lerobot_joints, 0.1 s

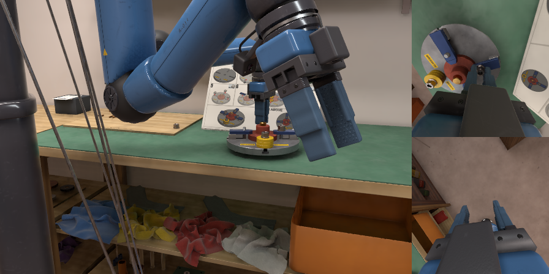R joints 72 -4 136 0 -104 0, 195 -574 226, 14 -43 -89, -95 -31 0, 57. L joints -15 30 66 0 -96 133, 596 78 81, 0 0 -100, 88 47 0, 18. Torso joints 801. Base. Camera -117 -852 337, 46 85 -26, 88 -48 -1
{"right_j1.pos": 72.2, "right_j2.pos": -3.9, "right_j3.pos": 135.5, "right_j4.pos": 0.1, "right_j5.pos": -104.4, "right_j6.pos": -0.1, "right_grip.pos": 61, "left_j1.pos": -14.9, "left_j2.pos": 30.0, "left_j3.pos": 65.6, "left_j4.pos": 0.1, "left_j5.pos": -95.6, "left_j6.pos": 132.9, "left_grip.pos": 19, "t1.pos": 801.4, "forward.pos": 0.0, "left.pos": 0.0, "turn_left.pos": 0.0}

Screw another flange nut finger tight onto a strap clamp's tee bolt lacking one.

{"right_j1.pos": 72.3, "right_j2.pos": -3.9, "right_j3.pos": 135.6, "right_j4.pos": 0.1, "right_j5.pos": -104.4, "right_j6.pos": -0.1, "right_grip.pos": 61, "left_j1.pos": -14.9, "left_j2.pos": 29.9, "left_j3.pos": 65.7, "left_j4.pos": 0.1, "left_j5.pos": -95.6, "left_j6.pos": 120.6, "left_grip.pos": 0, "t1.pos": 801.4, "forward.pos": 0.0, "left.pos": 0.1, "turn_left.pos": 0.0}
